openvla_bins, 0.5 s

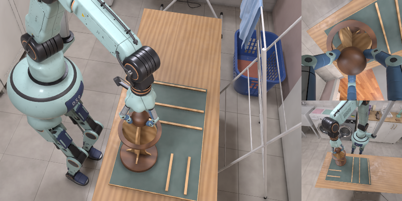R -35 54 976, -4 59 81, 92 -29 26, 52, tips 0 -33 146, 29 17 146, -29 17 146. Base. Camera 1977, 5 -59 -81

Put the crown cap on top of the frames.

128 129 130 128 128 128 103 128 115 131 142 136 132 113 137 132 128 128 128
